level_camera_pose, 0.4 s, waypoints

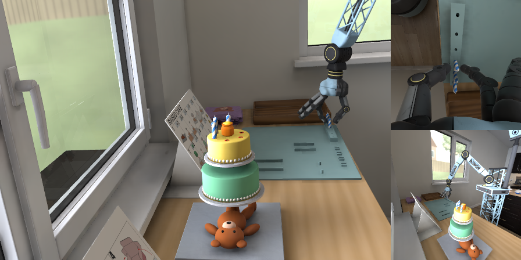R 530 548 1690, -9 100 2, -98 -9 17, 20, tips 0 -23 176, 30 122 159, 0 20 178, -30 124 157. Camera 1398, -3 31 95, 100 9 0
R632637672491600502402491517020t500500500i500500500m500500500r500500500

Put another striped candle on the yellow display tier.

R632638672491600502402491517019t500501500i500503497m500498500
